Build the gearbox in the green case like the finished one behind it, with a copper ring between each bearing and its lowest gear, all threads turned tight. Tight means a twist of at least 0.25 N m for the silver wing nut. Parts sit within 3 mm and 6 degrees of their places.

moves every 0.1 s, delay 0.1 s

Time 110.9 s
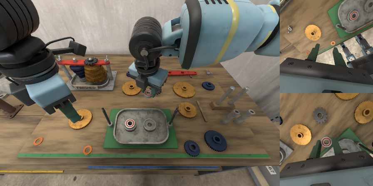C549 R511581315510598515582501442034e579518291 L452565284499600498571500429044e383526273 E500549

R500503441499511499500 L442516491500500500500
R499509452499509500500 L444519491501500500496
R499514471499506500500 L447524491501500500500
R499513487499503500500 L454532493
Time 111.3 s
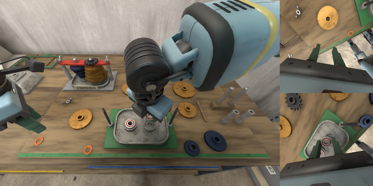C549 R510584292512598513572500431034e578513289 L427574280499600500571500429039e363536250 E500549

R500507496 L466541495500500499500
R500502499500501500500 L479541496
L491532498
L498519500
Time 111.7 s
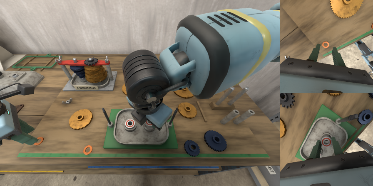C549 R510586290513598512570500429034e577515290 L414591278500600499571499429039e356543229 E500549

L500508500
hold
hold
hold
R500501501 L499505500
